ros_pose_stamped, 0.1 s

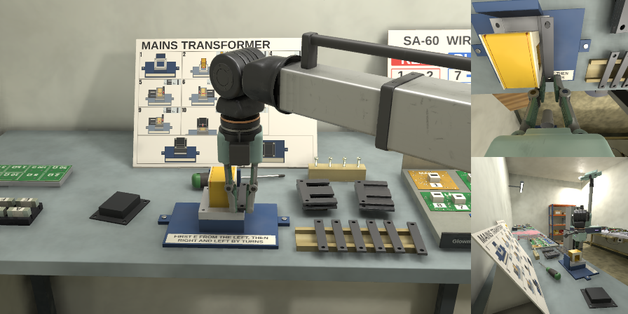R 607 -483 71, 0 0 -100, -100 0 0, 15. Base. Camera 566 285 505, 6 -91 -41, -100 -6 -2
pose: {position: {x: 0.6067, y: -0.4833, z: 0.0711}, orientation: {x: 0.707, y: -0.707, z: -0.001, w: 0.000}}
gripper: {position: 0.0151}
base: {forward: 0.0000, left: 0.0000, turn_left: 0.000}

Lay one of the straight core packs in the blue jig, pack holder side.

pose: {position: {x: 0.6104, y: -0.4861, z: 0.0683}, orientation: {x: 0.710, y: -0.704, z: -0.001, w: 0.000}}
gripper: {position: 0.0001}
base: {forward: 0.0001, left: 0.0000, turn_left: 0.000}
